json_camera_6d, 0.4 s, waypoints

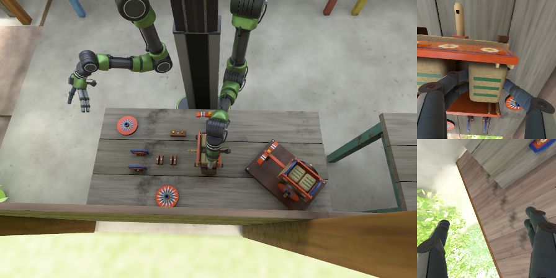R -649 -167 1185, -22 93 28, 81 34 -48, 126, tips 0 -75 146, 12 74 147, -12 74 147. L 3 96 1188, -12 34 93, -3 94 -35, 53, tips 0 35 145, 12 -35 146, -12 -35 146. Base. Camera 1302, -2 -35 -94
{"right": {"position": [-0.649, -0.167, 1.185], "rotation": [0.547, -0.123, 0.828, 0.808, 0.336, -0.484], "gripper": 0.126, "thumb": [0.000, -0.075, 0.146], "index": [0.012, 0.074, 0.147], "middle": [-0.012, 0.074, 0.147]}, "left": {"position": [0.003, 0.096, 1.188], "rotation": [0.992, 0.072, 0.103, -0.031, 0.936, -0.350], "gripper": 0.053, "thumb": [0.000, 0.035, 0.145], "index": [0.012, -0.035, 0.146], "middle": [-0.012, -0.035, 0.146]}, "base": [0.000, 0.000, 0.000]}

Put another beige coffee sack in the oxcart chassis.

{"right": {"position": [-0.649, -0.167, 1.184], "rotation": [0.547, -0.123, 0.828, 0.808, 0.336, -0.484], "gripper": 0.126, "thumb": [0.000, -0.075, 0.146], "index": [0.012, 0.074, 0.146], "middle": [-0.012, 0.074, 0.147]}, "left": {"position": [0.003, 0.097, 1.186], "rotation": [0.992, 0.062, 0.106, -0.030, 0.959, -0.283], "gripper": 0.059, "thumb": [0.000, 0.039, 0.145], "index": [0.012, -0.039, 0.146], "middle": [-0.012, -0.039, 0.146]}, "base": [0.000, 0.000, 0.000]}
